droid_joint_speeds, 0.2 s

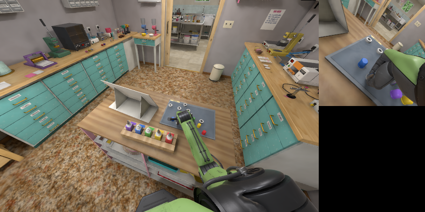R joints 11 17 97 -74 28, 539 -299 42, 0 0 -100, 90 -44 0, 4, tips 15 33 124, 16 61 125, 7 44 67, -10 41 60. Torso joints 793. Base. Head -17 46. Camera 127 -24 709, 66 -21 -72, -30 -95 0

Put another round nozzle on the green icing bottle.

[0.03, -0.04, 0.59, -0.60, -0.07, 1.00, 0.000, 0.000, 0.000, 0.000, 0.000, 0.000, 0.000, 0.000, 0.000, 0.000, 0.000, 0.000, 0.000, 0.000, 0.000, 0.00, 0.00, 0.00]
